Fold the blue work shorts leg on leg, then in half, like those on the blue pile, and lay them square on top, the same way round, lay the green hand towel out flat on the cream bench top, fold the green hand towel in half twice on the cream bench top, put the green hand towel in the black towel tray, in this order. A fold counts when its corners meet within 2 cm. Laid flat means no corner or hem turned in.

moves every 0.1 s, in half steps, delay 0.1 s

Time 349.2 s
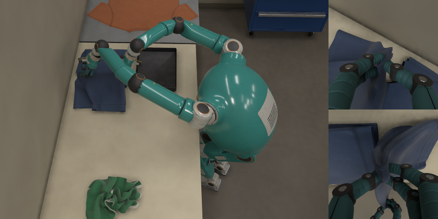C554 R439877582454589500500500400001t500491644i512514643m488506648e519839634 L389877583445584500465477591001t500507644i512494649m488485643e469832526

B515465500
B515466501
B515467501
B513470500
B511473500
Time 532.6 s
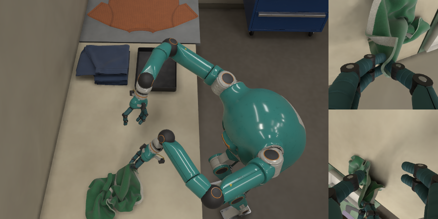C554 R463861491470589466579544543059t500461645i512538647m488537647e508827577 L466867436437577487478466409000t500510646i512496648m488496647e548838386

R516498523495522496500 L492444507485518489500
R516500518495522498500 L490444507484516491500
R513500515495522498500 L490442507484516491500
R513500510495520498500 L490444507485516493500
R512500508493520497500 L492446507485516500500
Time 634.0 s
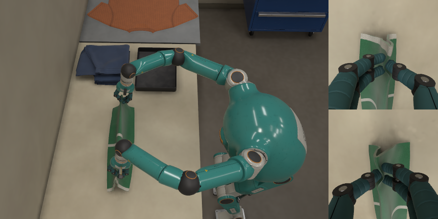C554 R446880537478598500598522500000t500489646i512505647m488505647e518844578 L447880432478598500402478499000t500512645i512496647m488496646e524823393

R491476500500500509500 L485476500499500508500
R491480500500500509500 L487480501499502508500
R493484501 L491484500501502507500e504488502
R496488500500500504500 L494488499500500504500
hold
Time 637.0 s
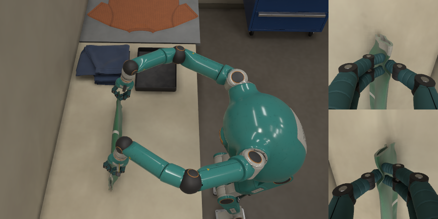C554 R444873537469595500595531500000t500489646i512505646m488505647e519841579 L443874432469595500405469500000t500512645i512496647m488496646e525820393

R527504499500502511500 L525506498500500511500
R533508500500500511500 L531510499500500511500
R537512501499500513500 L536510499501500513500
R539514502498500514500 L540512498502502514500
R539516500500500515500 L540516498501500513500
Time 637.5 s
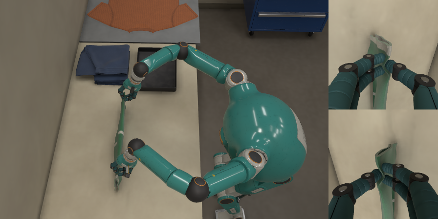C554 R451875537459591501591541499000t500489646i512505646m488504647e524843589 L451875431459591500409459500000t500512645i512496647m488496646e532819384

R539518500500500515500 L539520500500500515500
R539522500499500513500 L538522499500500515500e527500470
R538524499499498513500 L538524499501500513500e525500474
R536524499501498513500 L536526499501500512500
R535526500501500513500 L536528499501500512500
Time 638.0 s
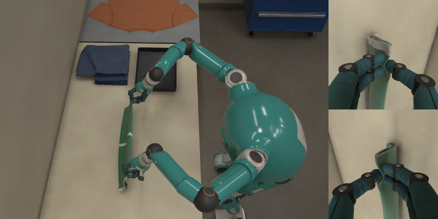C554 R462881537446584500584554499000t500489646i512505646m488504647e532846599 L461881431446584500416446500000t500512645i512496646m488497646e540820375

R533528500500500511500 L533528500501500513500t500484493
R533530500500500511500 L530530501499500513500
R530532501500500511500 L530532501500500511500
R530532501500500511500 L531530499500500509500
R529532500500500509500 L529532498500500509500
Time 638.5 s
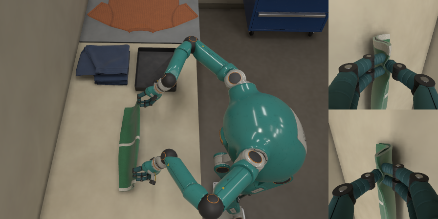C554 R470888537437578500578563499000t500489646i512505646m488504647e538849605 L470889431437577500423437500000t500512646i512496646m488497646e543823369

R529534500499500506500e514508513 L527534499500500509500
R527534499499500506500e512508512 L526534501501500507500
R526534501501500507500 L526534501501500507500m500510495
R526536501499500506500 L527534499499500506500
R522528499499500506500 L522530499500500504500
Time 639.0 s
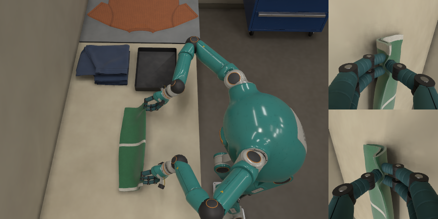C554 R477897537432573500573568499000t500489646i512505646m488504646e541853608 L477897431431573501427431500000t500512646i512496646m488497646e544828367

R520524500 L520526500500500504500
R515520500501500503500 L515520500
R511514500 L509512500
R504508500 L504506500
hold
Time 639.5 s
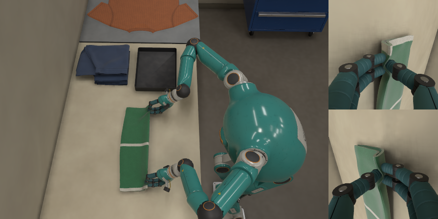C554 R483904537428570500570572500000t500489646i512504646m488504646e542857609 L482904431428570501430428500000t500512646i512496646m488497646e543832366

R500500500
L500500500499500502500
hold
hold
hold
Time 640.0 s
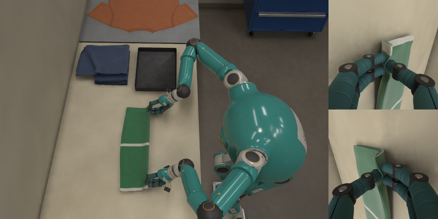C554 R483904537428570500570572500000t500489646i512504646m488504646e542857609 L482904431428569500431428500000t500512646i512496646m488497646e543832366

R500498500t500516492i500489495 L502498501501500498500i500511495
R503496499t500510495i500496497m500495497 L503498499t500491495i500504497m500503497
R504496500499500497500t500497499i500509500m500509500 L503496499499500497500t500503498i500491499m500490500
R504496500t500488499i500517500m500518500 L504496500500500496500t500511500i500482501m500482501
R504496502501500498500t500486500i500518501m500519500 L504496500t500513500i500481501m500481501
R503496499501500498500 L504496500499500497500t500511501i500485501
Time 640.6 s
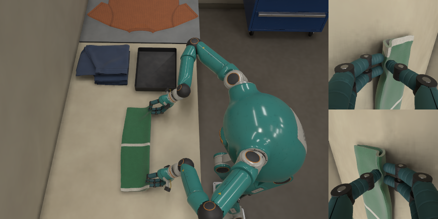C554 R484904537429571500571571499007t500487645i512511646m488510646e542856610 L483904431430571500429430500007t500514644i512490646m488490646e543831366

Rt500495500i500506500m500506500 Lt500505500i500494500m500494500
Rt500499500i500502500 L500500500501500498500t500501500
hold
R502502501
R502502501499500497500
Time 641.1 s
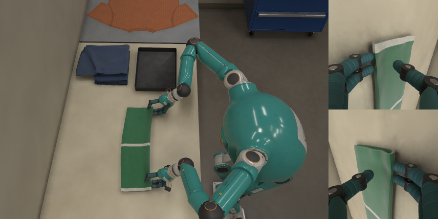C554 R484903537430571500571570500030t500476645i512523646m488523646e542856609 L484903431431572501428431500031t500525645i512477647m488477646e544831366

R506500501500500496500 L506500501499500497500
R513498501501500494500 L513498499500500496500
R522498501500500491500 L521496498500500491500
R528496502499500487500 L527496499499500487500
R525494503501500483500 L526496496500500485500
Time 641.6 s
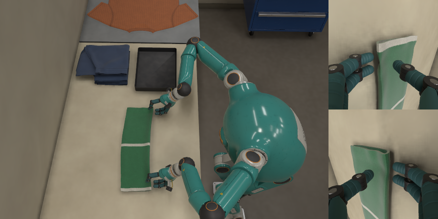C554 R487903537434575500575566499030t500476645i512523646m488523646e543855610 L486903431434575500425434500031t500525645i512477647m488477646e545830365

R520492505502500481500 L520492494498500484500e514480498
R510484507502498481500e504472502 L510482492499500482500
R500474509504496482500 L500470491499500482500
R494462508503496484500 L495460487498500484500
R494454508502494486500 L493454481500500485500
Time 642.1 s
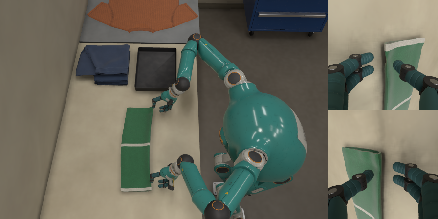C554 R492899539447585501585553502030t500476645i512523646m488523646e544849610 L491899429446584500416446501031t500524645i512477647m488477646e549825364

R492448507502494486500 L492450479500500485500
R492448507505494485500 L493450477500500485500
R490456507504492486500 L491458476499500487500
R488464508504488486500 L488464477499500487500
R483470508506486487500 L486468478499500487500
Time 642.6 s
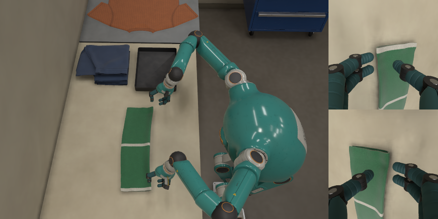C554 R490886541459591500591541509030t500476645i512523646m488523646e543843609 L489886423458591500409458501031t500524645i512477647m488477646e555822362

R480472506505486489500 L481470478499500488500
R478472505505486489500 L475474478499500488500
R473474506505486489500 L473476477500500489500
R470478504505486489500 L469476477500500489500
R468480503505484489500 L467478476499498488500
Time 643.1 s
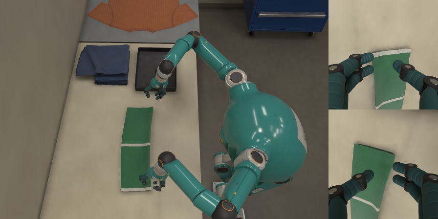C554 R485878543470595499593529523030t500476645i512523646m488523646e539841605 L484878417469595501405469501031t500524645i512477647m488477646e554821363

R463482503505484489500 L464484477499498488500
R461486504504486491500 L462486478500500491500
R463492503504488491500 L463490479500500491500e478492521
R469494501503488493500 L469494482500500491500e479492521
R476496500502492495500e485490480 L475496487
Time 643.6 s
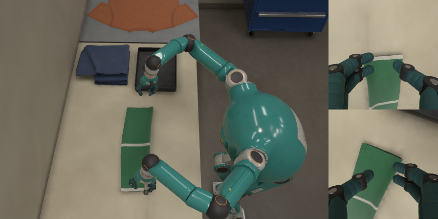C554 R475874544480598500591518537030t500476645i512523646m488523646e532840598 L474874411479598500402479501031t500524645i512477647m488477646e548819368

R482498501503496497500e491494487 L483498490499500497500
R489498500e494500493 L490500493
R497502501500498500500e500500500
R500500500
hold
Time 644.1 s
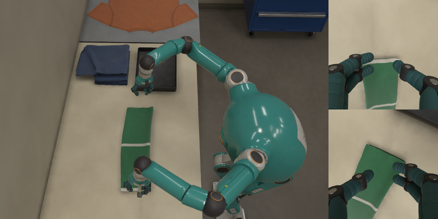C554 R471873544483599501590515541030t500476645i512523646m488523646e529839595 L470873408482598500402482501031t500524645i512477647m488477646e545818371

R501500498500502500500t500495500i500505500m500505500
R500500496500506500500t500487500i500513500m500513500
R498500490500510500500t500485500i500515500m500515500
R498500484498516499500m500512500
R499500478496520498500t500494500
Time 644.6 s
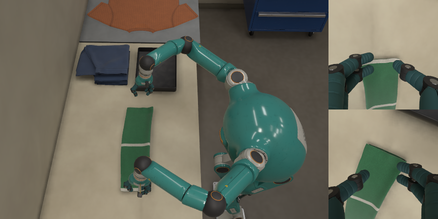C554 R471874543483599501591515538049t500466645i512532647m488532646e529839594 L470873408482598500402482501031t500524645i512477647m488477646e545818371

R499502473497526497500
R498504471497530497500
R497504468496532498500
R497504468496532498500
R497506468497532497500
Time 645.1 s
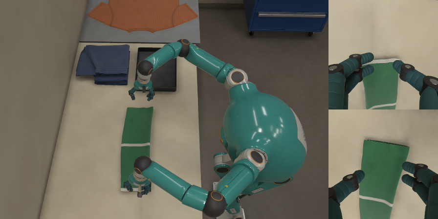C554 R471874535486599502598513513061t500460645i512538646m488539646e524840588 L470873408482598500402482501031t500524645i512477647m488477646e545818371

R497506468497532497500
R497506468496532498500e489488475
R497508468496532498500e491480476
R497508468496532498500
R497508468496532498500
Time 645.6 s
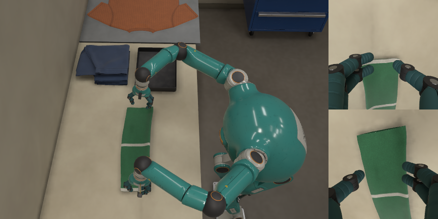C554 R470876526490599502598510482061t500460645i512538646m488539646e521838581 L470873408482598500402482501031t500524645i512477647m488477646e545819371

R497510468496532498500
R495510467496530498500
R495510467497530497500
R497512468497532497500
R496512470496532498500
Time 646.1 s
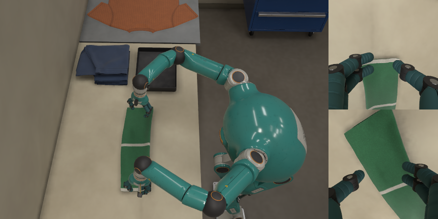C554 R469879517493600502588507453061t500460645i512538646m488539646e517838574 L470873408482598500402482501031t500524645i512477647m488477646e545818371

R496512470496532498500
R497512468496532498500
R495514467498532499500
R495516467498532499500
R497518468499532497500
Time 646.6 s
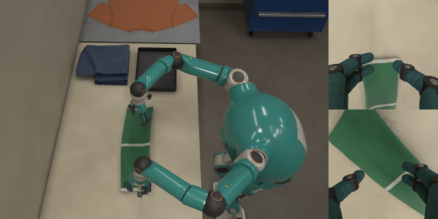C554 R468882508495600501569504428061t500460645i512538646m488539646e514840566 L470873408482598500402482501031t500524645i512477647m488477646e545818371

R497522468501532498500
R495524467500532500500
R495524467498530499500
R494526469498532499500
R494530469498532499500
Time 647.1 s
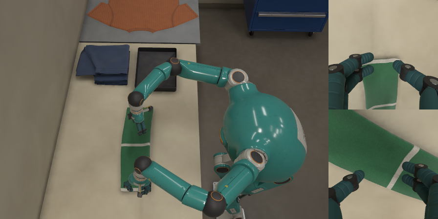C554 R467888499497600501544502410061t500460645i512538646m488539646e512842558 L470873408482598500402482501031t500524645i512477647m488477646e545818371

R495532467499532497500
R495532467501532498500
R495530467500530500500
R495528472498528499500
R495526476498524499500
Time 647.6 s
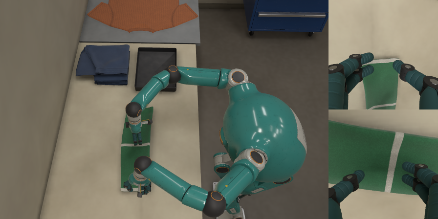C554 R465897490500600501515501401061t500460645i512538646m488539646e510847549 L470873408482598500402482501031t500524645i512477647m488477646e545818371

R497520481500518500500
R497512488500512500500
R499506493
R501502498500502500500
R500500500
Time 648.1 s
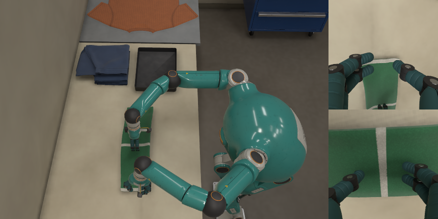C554 R464901485500600500500500400061t500460645i512538646m488539646e510849544 L470873408482598500402482501031t500524645i512477647m488477646e545818371

hold
R500502500
R500510500
R500518500
R500520500
R500520500
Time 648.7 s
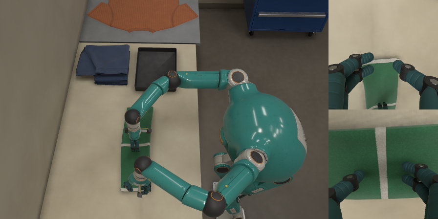C554 R464903485500600500499500400061t500460645i512538646m488539646e510850544 L470873408482598500402482501031t500524645i512477647m488477646e545818371

R500516500
R500510500
R500508500
R500508500i500501500
R500508500
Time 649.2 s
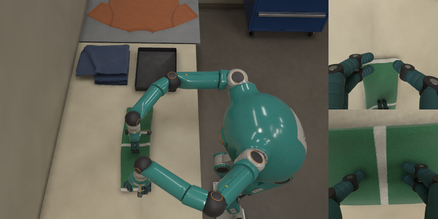C554 R464907485500600500499500400061t500460645i512538646m488539646e510852544 L470873408482598500402482501031t500524645i512477647m488477646e545818371

R500508500500500500500
hold
Rm500501501
R500508500i500502501
hold
Rm500502501
hold
Ri500503500
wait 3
Rt500504500i500497500m500497500
Rt500505500i500495500m500495500
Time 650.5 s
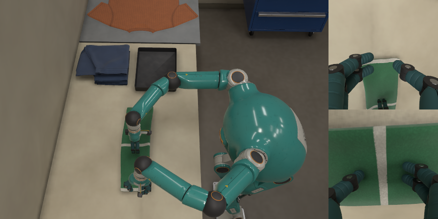C554 R464907485500600499499499400061t500460645i512539646m488538647e510852545 L470873408482598500402482501031t500524645i512477647m488477646e545818371

hold
R501508503t500505500i500495500m500495500
Rt500505500i500495500m500495500 L499500502
Rt500505500m500495500
R499510502t500505500i500495500m500495500
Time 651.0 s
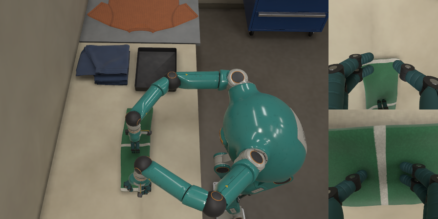C554 R464907485500600499500499400051t500466646i512534646m488534647e510852545 L470873409482598500402482501031t500524645i512477647m488477646e545818371

Rt500505500m500495500
R501508503t500505500i500495500m500495500
Rt500505500m500495500
Rt500505500i500496500m500495500
Rt500505500i500496500m500495500
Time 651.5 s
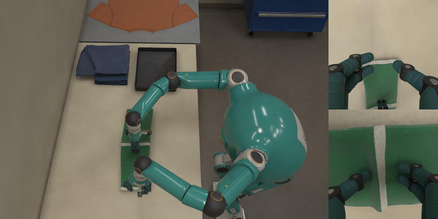C554 R464907485500600499500499400042t500471646i512530646m488530646e510852545 L470873409482598500402482501031t500524645i512477647m488477646e545818371

Rt500505500i500496500m500495500
R499510502t500505500i500496500m500495500
Rt500505500i500496500m500495500
Rt500505500i500496500m500495500
Rt500505500i500496500
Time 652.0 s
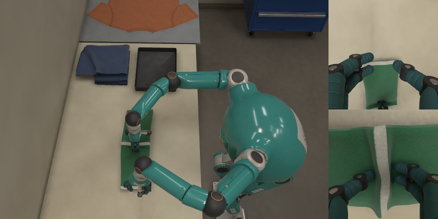C554 R464907485500600499500499400031t500477646i512526646m488525646e510852544 L471873409482598500402482501031t500524645i512477647m488477646e545818371

R501508503t500505500i500496501m500496501
Rt500506500i500496501m500496501
Ri500496500m500495500
Rt500506500i500494500m500494500
Rt500506500i500494500m500494500
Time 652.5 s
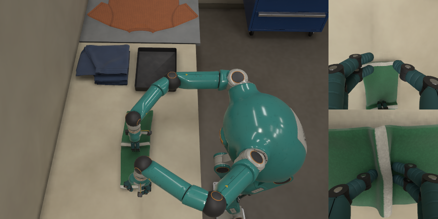C554 R464907485500600499499499400022t500483646i512522647m488522647e510852544 L470873409482598500402482501031t500524645i512477647m488477646e545818371

Rt500507500m500494500
Rt500502499i500494500m500493499
Ri500493499m500497499
Ri500493499m500498499
Ri500493499
R500508504t500503499i500498499m500498499
Rt500509497i500494498m500493498
Rt500515494i500489496m500488497
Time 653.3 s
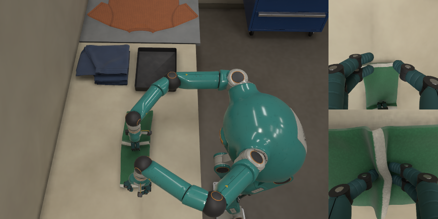C554 R464907485500600500499500400017t500484646i512517647m488519647e510852544 L470873409482598500402482501031t500524645i512477647m488477646e545818371

R499510502t500519491i500485494m500485495
hold
Ri500489496
hold
hold
R500508500
hold
hold
R500510500
hold
R500508500
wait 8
R500510500
hold
R500508500
hold
hold
hold
hold
R500494500
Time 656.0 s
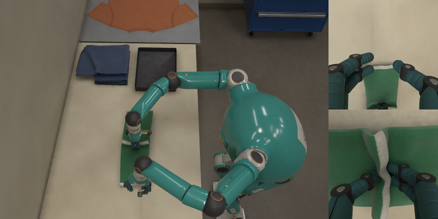C554 R464907485500600500499500400007t500489644i512512645m488514645e510852544 L471873409482598500402482501031t500524645i512477647m488477646e545818371

R500482500
R498468499
R500450500
R499434502
R499426502
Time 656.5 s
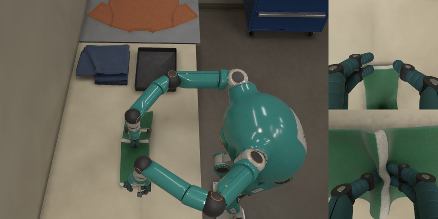C554 R464900485500600500500500400005t500490644i512512645m488513645e510849544 L470873409482598500402482501031t500524645i512477647m488477646e545818371

R499422502
R499422502
R499422502500498500500
R498424504502496501500
R501424507503496499500
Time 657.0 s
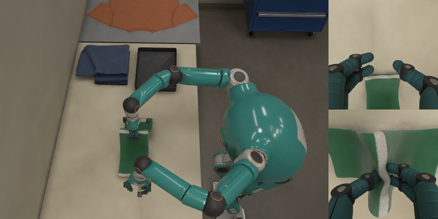C554 R464881486500600500500500400005t500490644i512512645m488513645e512837541 L470873409482598500402482501031t500524645i512477647m488477646e545818371

R502424510501494498500
R501426513500494500500e516448490
R502428516500492500500e519444491
R500440520502488501500e520454496
R499458522505484502500
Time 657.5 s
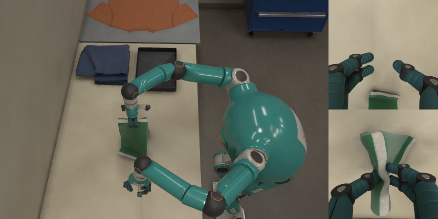C554 R465858489500600500506500400005t500490644i512512645m488513645e516824538 L470873409482598500402482501031t500524645i512477647m488477646e545818371

R496474523507478503500
R495486522509476504500
R493490521509476504500e508482506
R491490520509474504500e509482504
R490492522511474505500
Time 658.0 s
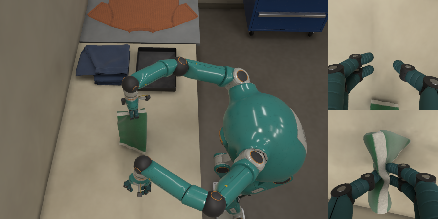C554 R464851495496600506526507404005t500490644i512512645m488513645e518818538 L470873409482598500402482501031t500524645i512477647m488477646e545818371

R487494523511476505500
R483494523509476504500
R483494523508474506500
R482494525508474506500
R480496524509474504500
